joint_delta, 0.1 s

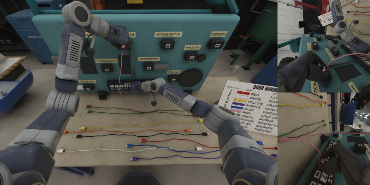R joints 19 60 -80 62 75 -34 -82, 647 20 135, 70 4 -71, -13 99 -7, 2, tips 21 36 123, 16 61 125, 7 45 63, -10 43 56, -22 42 51. L joints 12 75 -23 71 57 -88 -76, 648 79 448, 68 -2 -73, 4 100 1, 3, tips 17 -35 124, 16 -60 125, 7 -45 62, -10 -43 56, -22 -41 51. Torso joints 591. Base. Head 0 48. Camera 105 0 711, 67 0 -74, 0 -100 0

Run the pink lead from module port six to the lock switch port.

R487503512466520505466498t496526488i505470485m500500500r500500500l500500500 L497505500472496515484497t502472488i505530486m500500500r500500500l501501501 B500500500 E501500
